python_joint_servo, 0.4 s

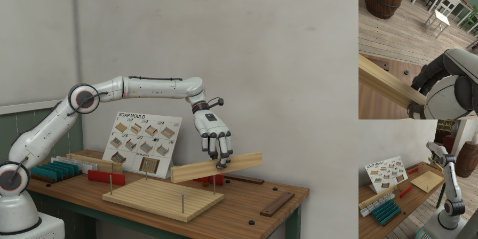R joints 37 39 55 -67 98 57, 550 -531 172, 1 -2 -100, -49 -87 1, 18, tips 21 48 176, 34 86 178, 10 87 178, -15 61 79, -31 60 72. Torso joints 400. Base. Camera -674 -1200 558, 81 56 -16, 56 -83 -2
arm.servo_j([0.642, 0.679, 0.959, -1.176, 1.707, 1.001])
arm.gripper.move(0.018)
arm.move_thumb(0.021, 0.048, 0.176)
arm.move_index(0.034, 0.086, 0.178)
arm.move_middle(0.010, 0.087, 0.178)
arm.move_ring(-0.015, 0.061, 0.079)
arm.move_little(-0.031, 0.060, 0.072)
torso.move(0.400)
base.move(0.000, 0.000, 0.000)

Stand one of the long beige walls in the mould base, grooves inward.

arm.servo_j([0.599, 0.572, 1.109, -1.289, 1.975, 1.167])
arm.gripper.move(0.003)
arm.move_thumb(0.024, 0.080, 0.164)
arm.move_index(0.031, 0.071, 0.173)
arm.move_middle(0.008, 0.071, 0.171)
arm.move_ring(-0.015, 0.062, 0.079)
arm.move_little(-0.031, 0.059, 0.072)
